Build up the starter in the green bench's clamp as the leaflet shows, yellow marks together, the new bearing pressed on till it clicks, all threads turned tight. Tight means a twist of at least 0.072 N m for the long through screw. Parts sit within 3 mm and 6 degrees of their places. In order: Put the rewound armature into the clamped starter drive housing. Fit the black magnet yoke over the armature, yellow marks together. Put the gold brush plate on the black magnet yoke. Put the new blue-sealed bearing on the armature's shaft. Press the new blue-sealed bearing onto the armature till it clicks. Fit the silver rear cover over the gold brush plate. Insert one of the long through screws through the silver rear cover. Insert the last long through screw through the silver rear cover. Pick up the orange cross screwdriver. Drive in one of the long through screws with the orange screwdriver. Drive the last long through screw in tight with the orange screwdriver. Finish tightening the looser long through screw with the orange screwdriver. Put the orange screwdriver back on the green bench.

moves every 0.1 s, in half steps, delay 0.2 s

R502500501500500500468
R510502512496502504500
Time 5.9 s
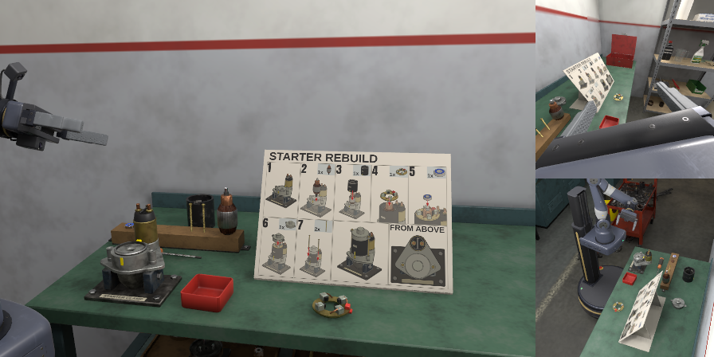C516 R422535448598519496503463407110e381467390

R523504530492504512500
R539508551487508520500
R551512568481510529500
R558518581477510537500
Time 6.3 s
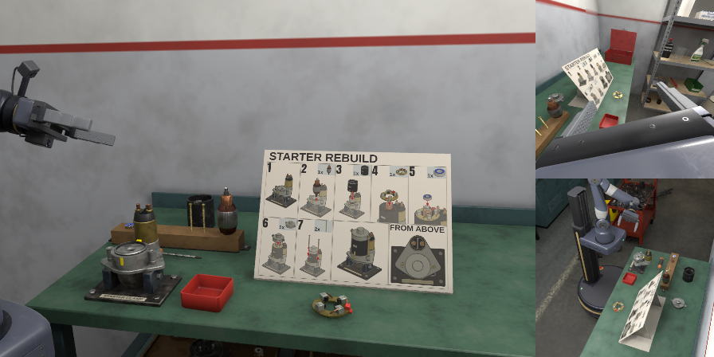C516 R427536455596527491503458409110e379467395

R559520584478508543500
R556522580483506547500
R553524581486502549500
R552526583491498549500
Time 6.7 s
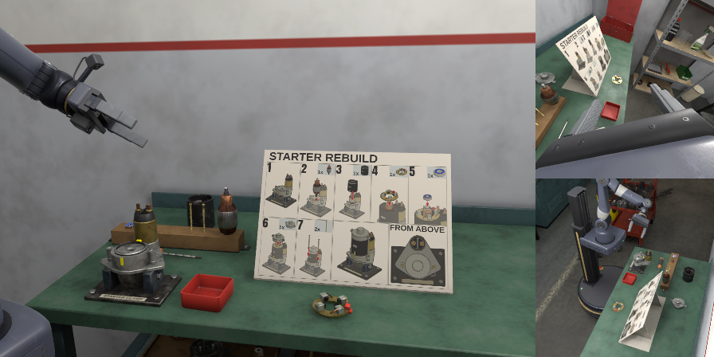C516 R438539470585549479510447416085e380467408

R550526582496496547500
R551530584502494548500
R552534587510492547500
R552536587515488541500
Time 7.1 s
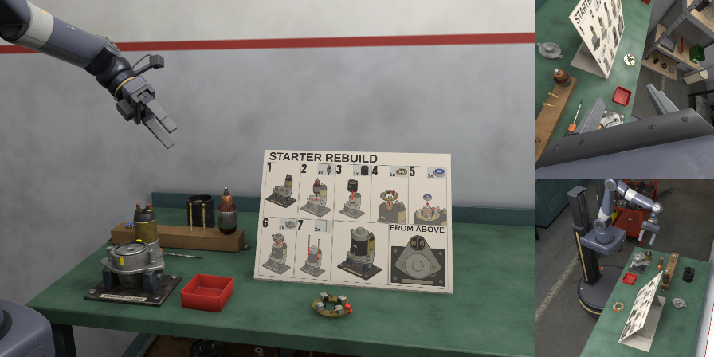C516 R450546491558578477533451419078e390473429

R551540589522486536500
R550548588525486531500
R549554585526486524500
R546564577528488516500
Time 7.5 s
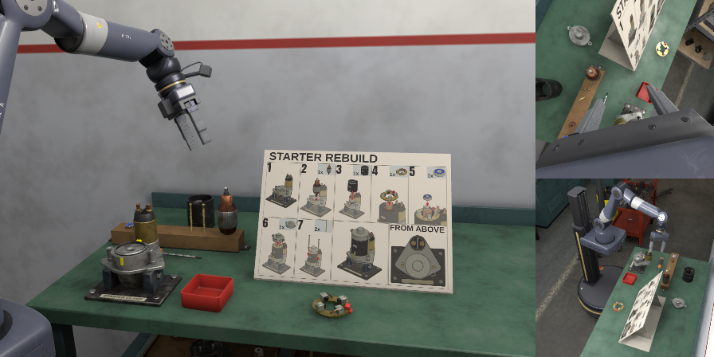C516 R460554508538592490549471418078e399479438

R540574567528490512500
R527572549523490507500
R514568530519492503500
R504550511513496500500
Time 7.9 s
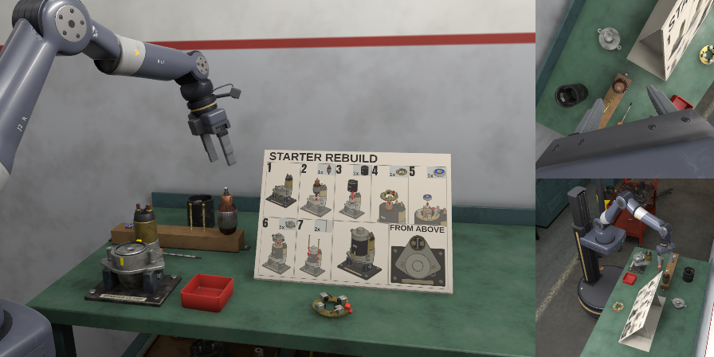C516 R471571525526596513559495420078e412490449

R499534502
R498520499
R498508499502500501500
hold
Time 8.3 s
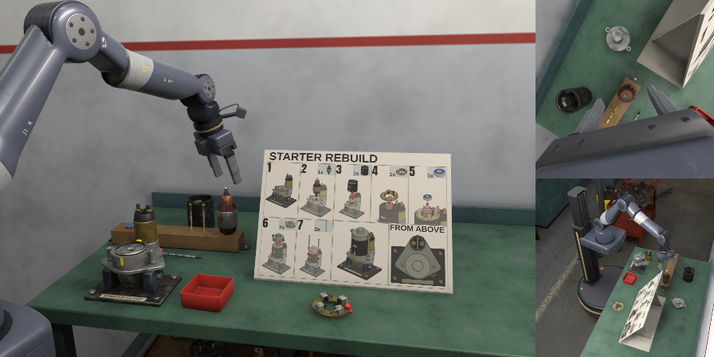C516 R471579527525595519561499421078e414492450

hold
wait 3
R497498496
R497496496
hold
